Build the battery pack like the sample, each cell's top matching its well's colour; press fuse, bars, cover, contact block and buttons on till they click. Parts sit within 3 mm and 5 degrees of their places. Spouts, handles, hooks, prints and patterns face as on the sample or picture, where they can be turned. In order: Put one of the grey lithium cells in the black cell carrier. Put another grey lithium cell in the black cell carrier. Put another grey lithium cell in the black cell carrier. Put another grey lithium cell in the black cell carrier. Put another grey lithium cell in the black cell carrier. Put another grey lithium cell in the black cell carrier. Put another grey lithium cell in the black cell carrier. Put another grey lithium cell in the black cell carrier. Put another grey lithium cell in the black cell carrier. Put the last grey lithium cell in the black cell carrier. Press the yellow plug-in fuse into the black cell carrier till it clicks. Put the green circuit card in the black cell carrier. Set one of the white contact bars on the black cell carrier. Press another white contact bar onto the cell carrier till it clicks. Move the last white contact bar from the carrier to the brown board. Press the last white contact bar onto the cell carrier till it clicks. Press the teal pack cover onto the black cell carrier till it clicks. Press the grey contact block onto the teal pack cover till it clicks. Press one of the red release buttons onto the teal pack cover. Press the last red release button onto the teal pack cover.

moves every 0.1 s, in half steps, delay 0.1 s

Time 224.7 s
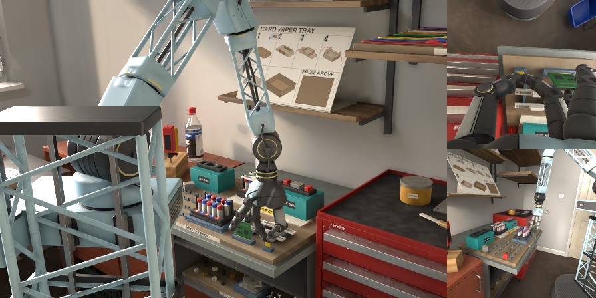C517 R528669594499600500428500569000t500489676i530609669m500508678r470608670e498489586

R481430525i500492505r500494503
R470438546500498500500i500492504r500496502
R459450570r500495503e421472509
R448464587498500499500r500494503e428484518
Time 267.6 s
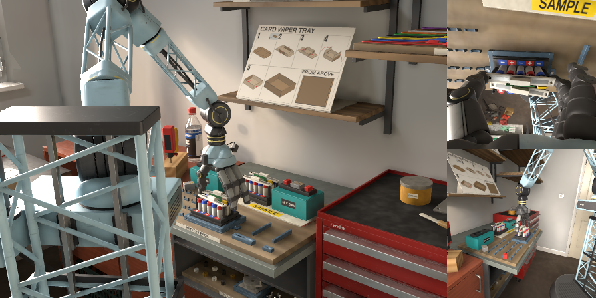C517 R493661651499600499572500430125t500422676i530597676m500570678r470595676e428502617

R502496501
hold
hold
hold
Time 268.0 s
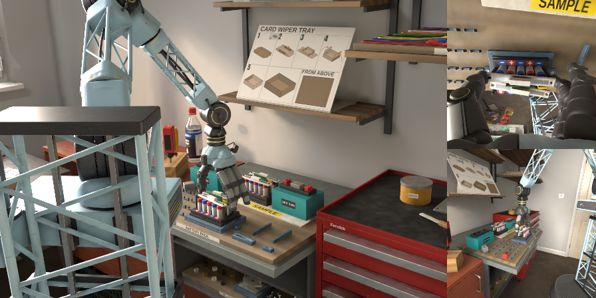C517 R492661650499600499571500430124t500422676i530597676m500569678r470595676e428503617

hold
Rt500543501i500499500m500438491
Rt500521503m500469501
Rt500499500i500501500m500500501
Ri500501500
Rm500501500
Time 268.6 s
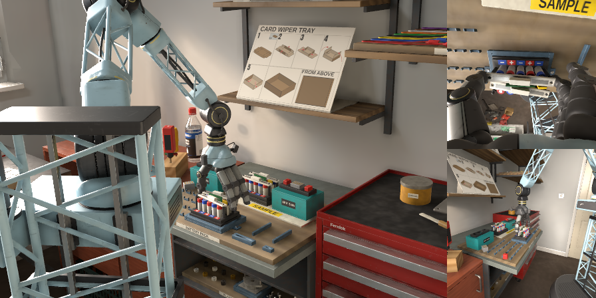C517 R493661650499600499571500430128t500420676i530597676m500571679r470595676e428503617

R502498501501498503500t500500501
Rt500500501m500501500
R500500500500498500500t500496500i500503498m500504500r500504498
Rt500491500i500514492m500513500r500516491
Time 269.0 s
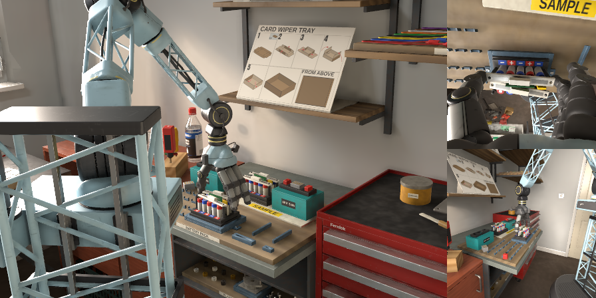C517 R493661651498600499572501430132t500418676i530597676m500573679r470595676e429502617

Rt500490499i500516490r500517491
Rt500495500i500516490r500516490
Rt500501500i500513491m500501500r500515489
Rt500504500i500511491r500512491
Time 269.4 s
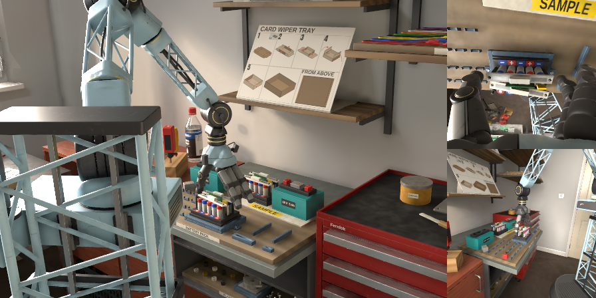C517 R493661651499600499572500431152t500409676i530615665m500586678r470612667e429502617

Rr500510492
Ri500505496
hold
Ri500505496
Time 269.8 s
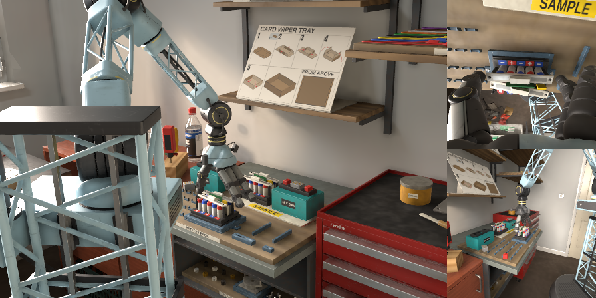C517 R493661651499600499572500431148t500413676i530621661m500585679r470624658e429502617

R500492500
R500478500m500501500
R500474500t500504500i500501499m500497499
R500480500t500507500m500494499
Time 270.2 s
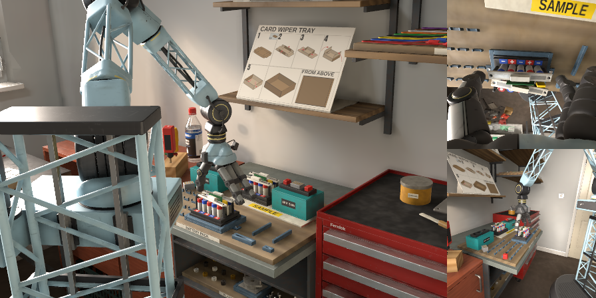C517 R493658651499600499572500431149t500413676i530623659m500585678r470624657e428501616

R500488500501500498500t500510500m500490500
R499488502t500510500m500490500
R500490500t500508500m500489500
Rt500507500m500489500
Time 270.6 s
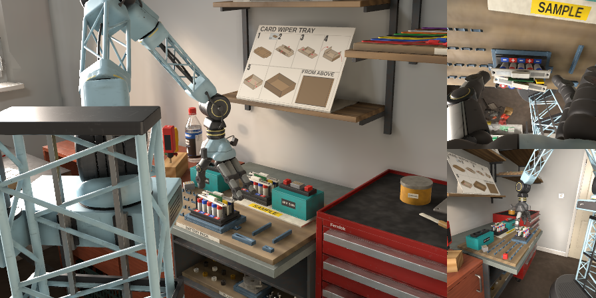C517 R493655651499600500572500431127t500423676i530623659m500574678r470624657e427499614

R500500500t500506500m500489500
Rt500506500m500489500
Rt500507500m500488500
Rt500508499m500488500
